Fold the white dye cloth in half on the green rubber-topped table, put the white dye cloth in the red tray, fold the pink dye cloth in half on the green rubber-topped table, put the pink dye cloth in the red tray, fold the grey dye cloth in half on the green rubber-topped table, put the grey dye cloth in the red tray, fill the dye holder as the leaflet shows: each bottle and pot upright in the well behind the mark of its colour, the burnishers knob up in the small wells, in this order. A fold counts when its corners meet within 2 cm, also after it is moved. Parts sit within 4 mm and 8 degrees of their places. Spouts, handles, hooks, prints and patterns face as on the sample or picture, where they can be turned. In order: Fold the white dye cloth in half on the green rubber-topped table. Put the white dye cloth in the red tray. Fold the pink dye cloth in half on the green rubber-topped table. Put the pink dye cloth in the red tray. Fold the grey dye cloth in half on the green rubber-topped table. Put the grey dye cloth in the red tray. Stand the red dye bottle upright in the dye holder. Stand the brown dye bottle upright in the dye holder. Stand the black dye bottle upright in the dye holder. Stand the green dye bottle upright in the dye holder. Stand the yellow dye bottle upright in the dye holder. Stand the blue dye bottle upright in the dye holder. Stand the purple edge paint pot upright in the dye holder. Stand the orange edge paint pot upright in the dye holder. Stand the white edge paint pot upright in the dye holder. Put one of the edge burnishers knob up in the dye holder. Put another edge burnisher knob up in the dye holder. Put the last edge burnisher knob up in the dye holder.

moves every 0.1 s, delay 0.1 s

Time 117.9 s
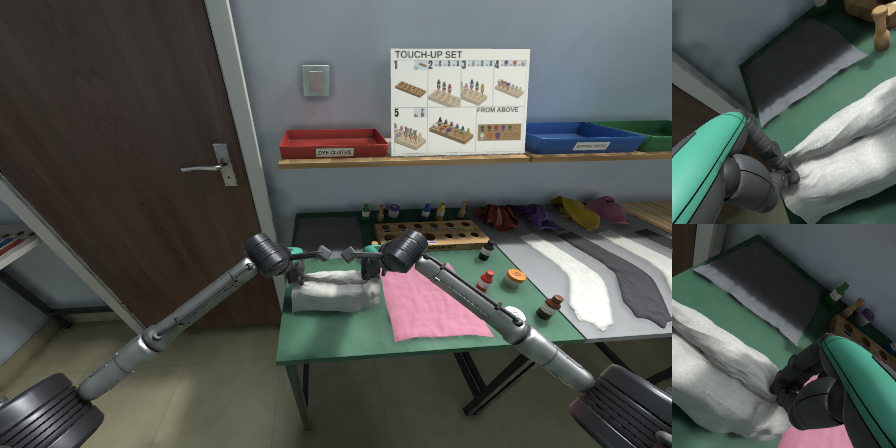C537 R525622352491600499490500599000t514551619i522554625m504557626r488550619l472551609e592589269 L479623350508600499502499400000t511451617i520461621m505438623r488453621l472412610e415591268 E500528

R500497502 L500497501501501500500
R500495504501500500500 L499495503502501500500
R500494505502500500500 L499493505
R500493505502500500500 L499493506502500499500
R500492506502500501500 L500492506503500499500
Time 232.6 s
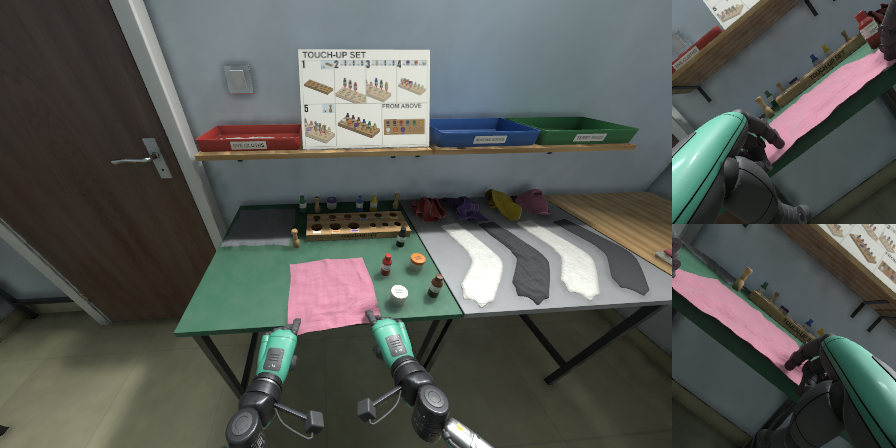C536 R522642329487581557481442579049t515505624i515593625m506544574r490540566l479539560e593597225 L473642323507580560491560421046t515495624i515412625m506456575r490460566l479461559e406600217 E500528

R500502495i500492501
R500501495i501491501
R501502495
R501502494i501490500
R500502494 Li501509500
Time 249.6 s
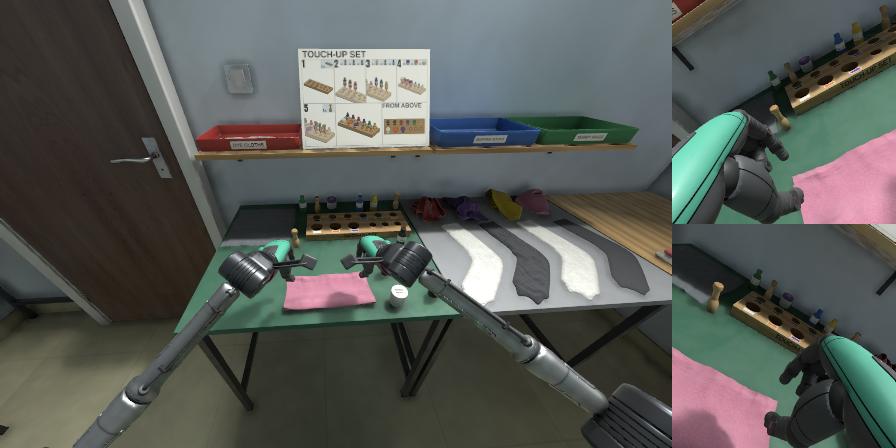C536 R515610357481595524492474596020t515522624i515572625m507544574r490541566l478539559e588587265 L469610353515595527509526404020t514478625i515429626m507456574r490460566l479460559e413598254 E500528

hold
R500500500 L500501501t500499500i500501500
L500503504498500500500
L500506507497500500500t500498500i500502500
L500508509497500500500t501492499i501507499m500500499r500500499l500500499
L500509510496500500500t500496500i500505500m499500500r500501500l500501500
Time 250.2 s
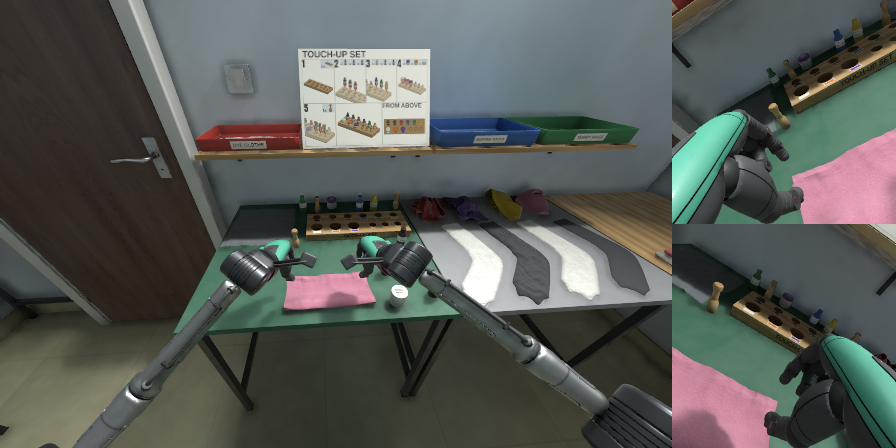C536 R515610357481595524492474596020t515522624i515572625m507544574r490541566l478539559e588587265 L469611355515596525508524403018t515477625i515430626m507456574r490460566l479460559e414598255 E500528

L500510510495500501500t500496499i500505499r500501500
L500511510495500501500t500501500i499500500m500500501r500500501
L500513511495500500500t500499500i500502500
L500514511495500500500t500496499i500504499m500500499r500499499
L500515509494500501500t500500501i500501500m500499500r500500499
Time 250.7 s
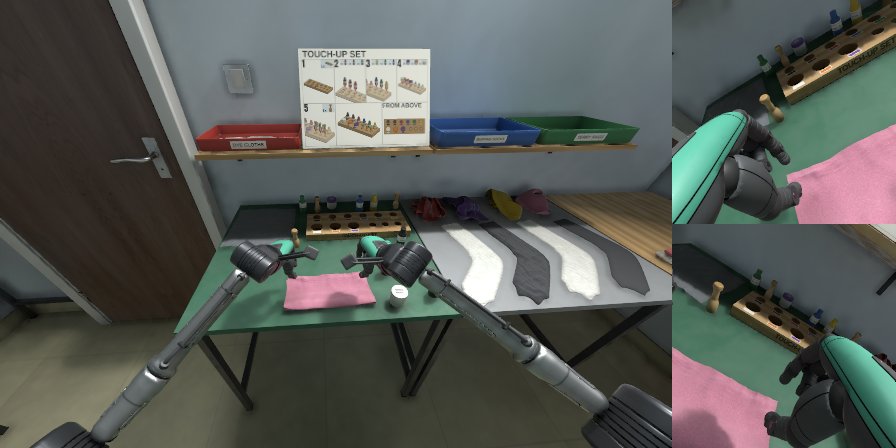C536 R515610357481595524492474596020t515522624i515572625m507544574r490541566l478539559e588587264 L469618360514598515508514401011t515472624i515435625m506457574r490460566l479461559e418597261 E500528

L500516508494500501500t500497500i500504500
L500516507495500500500t500497501i500502501m500500501
L500515506497500500500t500495500i500504500r500500501
L499515504t500495500i501505500
L500514502t500495500i501505500
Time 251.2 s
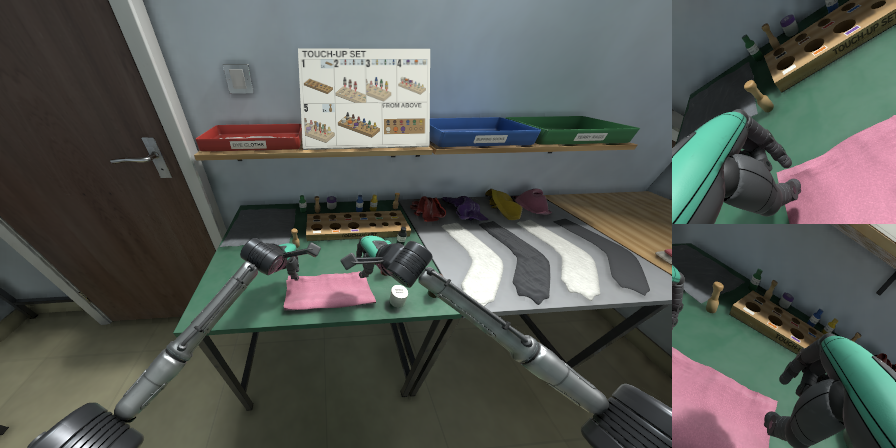C536 R515610357481595524492474596020t515522624i515572625m507544574r490541566l478539559e588587264 L469626364513599507508506400005t515467625i515439625m506456574r490460566l479461559e420596264 E500528

L500513501500500500500t500495500i501505500
L500511501t500495500i500505500
L500510501t500495500i500505500
L500508500t500495500i500504500
Lt500494498i501506498m500500499r500500499
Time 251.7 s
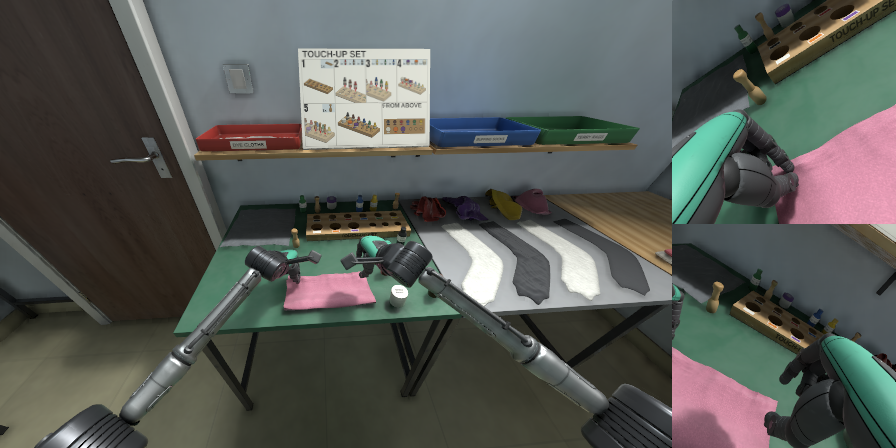C536 R515610357481595524492474596020t515522624i515572625m507544574r490541566l478539559e588587264 L469633365513599506508505400000t515460625i516447626m506456575r490460566l479461559e422597263 E500528

Lt501488496i502513496m500500497r500500497l500499498
Lt500492497i501508497l501500497
Lt500495498i501506498m500500497r500500497l501500497
L500500500i501505498m500500497r500500497l500500498
L500501500t501496498m500500497l500499498
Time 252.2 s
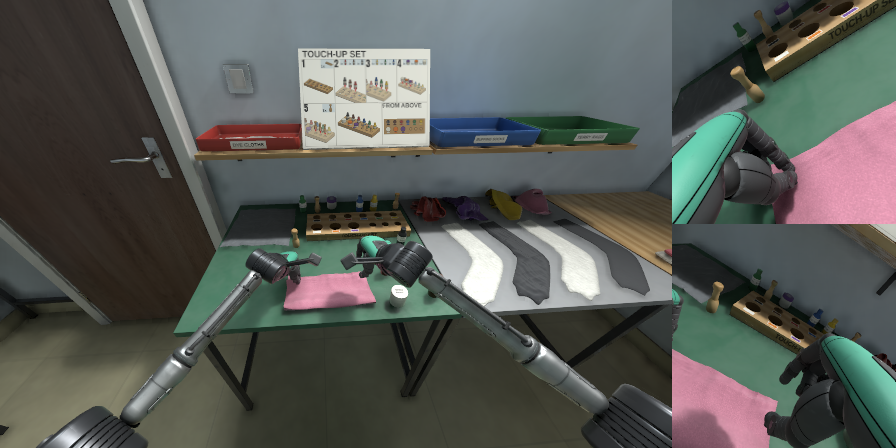C536 R515610357481595524492474596020t515522624i515572625m507544574r490541566l478539559e588587264 L469634364513599507508506400000t515459624i517448626m506456572r490460563l479461557e422597263 E500528

L500501500i501504499m500500497r500499498
L500501500l500499499
L500501500
L500501500t500496499
L500502500
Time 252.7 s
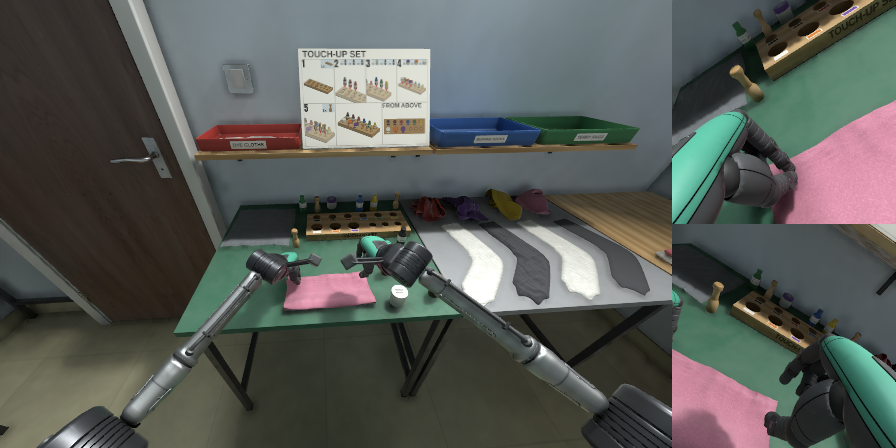C536 R515610357481595524492474596020t515522624i515572625m507544574r490541566l478539559e588587264 L469634365513599507508506400000t515459624i517448626m506456568r490459561l479460555e422597263 E500528

hold
L501501500t501491497i502509497m500500501
L501502500t502484494i503515493m500500499r499499499
Lt502482493i503518492m500499498r499499498l500499498
Lm500500497r500499497
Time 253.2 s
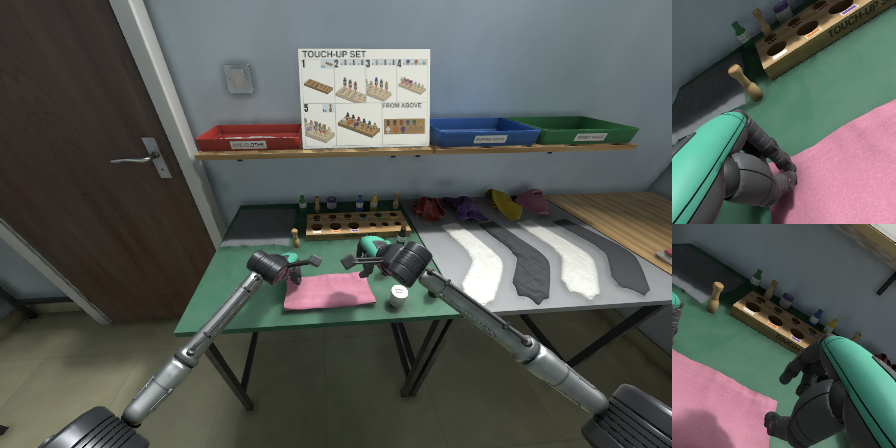C536 R515610357481595524492474596020t515522624i515572625m507544574r490541566l478539559e588587265 L469635365513599507508506400000t515458624i522450625m506456568r490459560l478460554e422597263 E500528

Lt502483494i498516493m500500497l500499498
L499501500m500500497r500499498l500499498
Lm500499498r500499498
hold
hold
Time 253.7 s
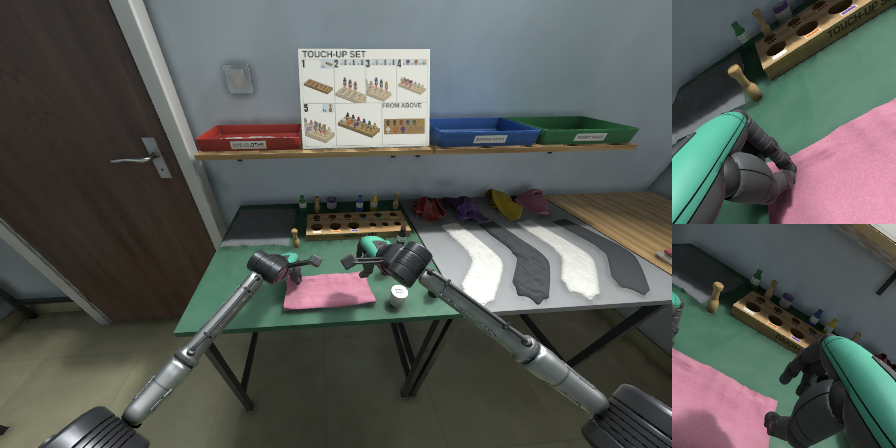C536 R515610357481595524492474596020t515522624i515572625m507544574r490541566l478539559e588587265 L469635365513599507508506400000t513457624i519449626m506455563r490457556l478458551e422597263 E500528

L499502498
L499502497
L499502496
L499502495
L499502495
L499502496
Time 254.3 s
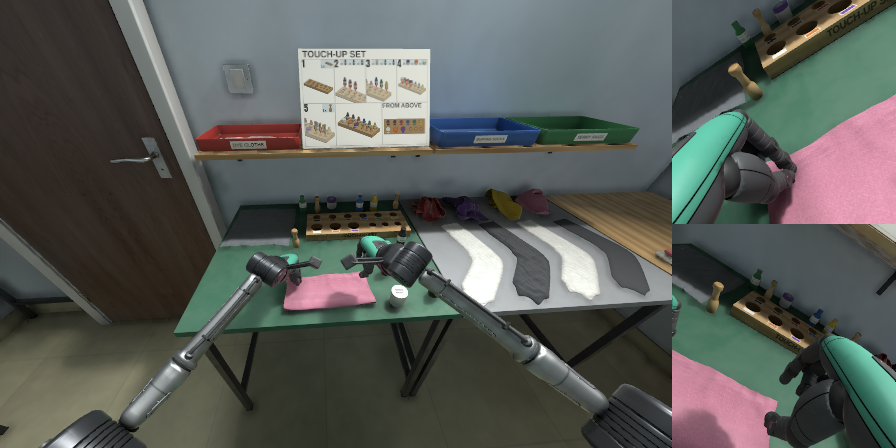C536 R515610357481595524492474596020t515522624i515572625m507544574r490541566l478539559e588587265 L469635363513599507508506400000t513456624i519448626m506455563r490457556l478458551e421597262 E500528

L499502496
L500502495
L500502495
hold
L499502498
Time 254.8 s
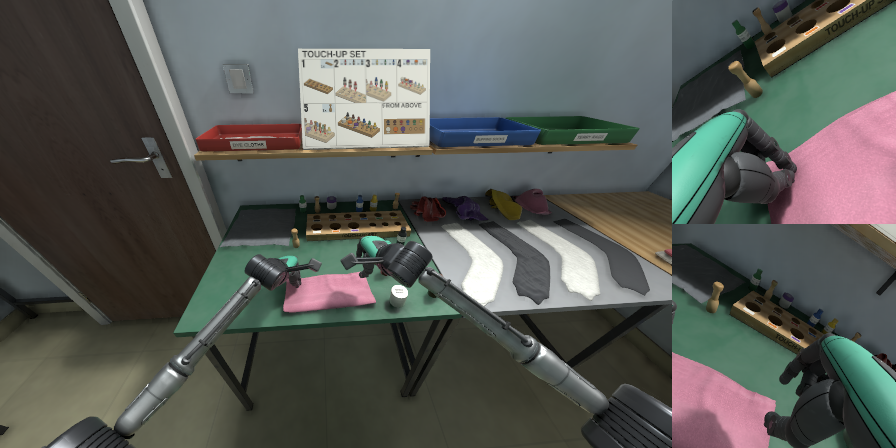C536 R515610357481595524492474596020t515522624i515572625m507544574r490541566l478539559e588587265 L469635362513599507508506400000t513456624i519448626m506455563r490457556l478458551e421598261 E500528

hold
hold
L500496499
L500492499t503490496i500514494m500500502r500501502l501501501
L500488499502500500500t503500499i499503498m500501507r500503504l501502505
L500486498504500500500t502503501i499498500m500500508r500502506
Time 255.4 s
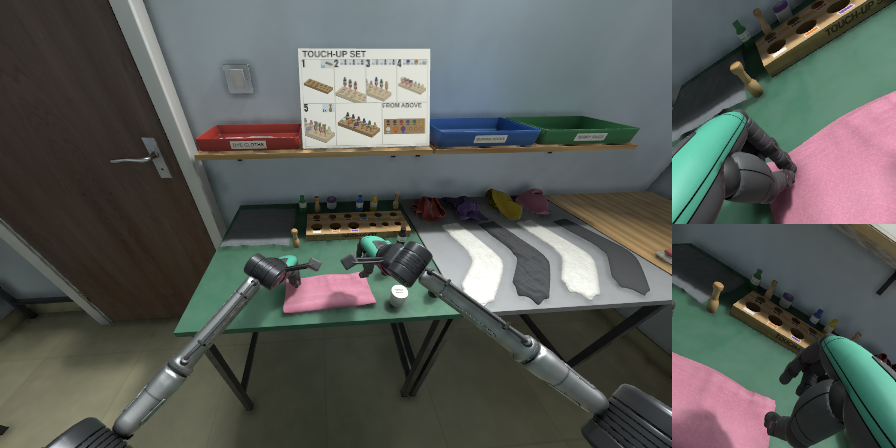C536 R515610357481595524492474596020t515522624i515572625m507544574r490541566l478539559e588587264 L469633361513599507508506400000t512457624i517449626m506455564r490458557l478458552e420598260 E500528

L500485497507500499500t503508500i499492500m500500506
L500484496509501499500t502503500i499496500m500500505r500500503
L501484494511501499500t501507500i499493500r500500502l500500502
L502484493512501499500t500502500i500497500r500500502
L503485492512501499500t500508500i499493500r500500502
